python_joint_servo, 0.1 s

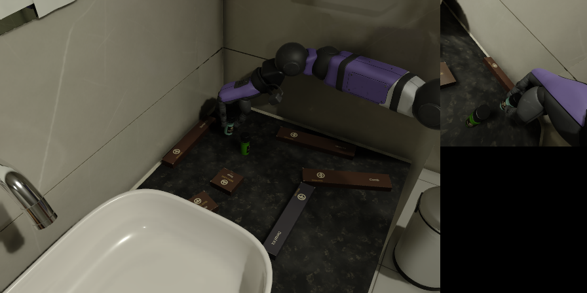R joints 14 68 28 -38 -49 5, 788 -56 64, 12 5 -99, 93 34 13, 13, tips 15 30 122, 24 58 122, 6 58 123, -8 28 67, -17 31 58. Torso joints 285. Camera 393 636 703, 39 -63 -67, -86 -51 -1
arm.servo_j([0.250, 1.180, 0.481, -0.665, -0.863, 0.090])
arm.gripper.move(0.013)
arm.move_thumb(0.015, 0.030, 0.122)
arm.move_index(0.024, 0.058, 0.122)
arm.move_middle(0.006, 0.058, 0.123)
arm.move_ring(-0.008, 0.028, 0.067)
arm.move_little(-0.017, 0.031, 0.058)
torso.move(0.285)

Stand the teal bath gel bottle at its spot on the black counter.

arm.servo_j([0.250, 1.181, 0.479, -0.664, -0.862, 0.089])
arm.gripper.move(0.000)
arm.move_thumb(0.015, 0.041, 0.118)
arm.move_index(0.022, 0.054, 0.121)
arm.move_middle(0.006, 0.051, 0.120)
arm.move_ring(-0.008, 0.028, 0.064)
arm.move_little(-0.017, 0.031, 0.057)
